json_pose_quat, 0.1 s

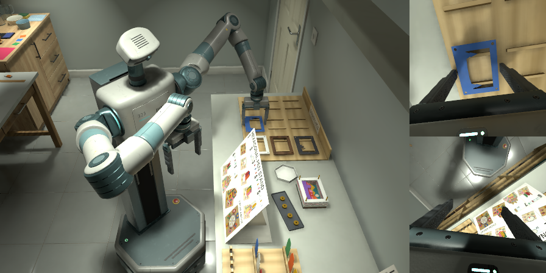R 359 -45 337, 0 0 -100, 0 100 0, 128. L 191 624 28, 0 0 -100, 71 70 0, 113. Base. Camera 1036 -586 1227, -54 52 -67, 71 71 -3
{"right": {"position": [0.359, -0.045, 0.337], "rotation": [0.001, 0.000, -1.000, 0.001], "gripper": 0.128}, "left": {"position": [0.191, 0.624, 0.028], "rotation": [0.000, -0.385, -0.923, -0.001], "gripper": 0.113}, "base": [0.000, 0.000, 0.000]}

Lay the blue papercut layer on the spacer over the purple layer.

{"right": {"rotation": [0.001, 0.000, -1.000, 0.000]}, "left": {"rotation": [0.000, -0.381, -0.925, 0.000], "gripper": 0.101}}
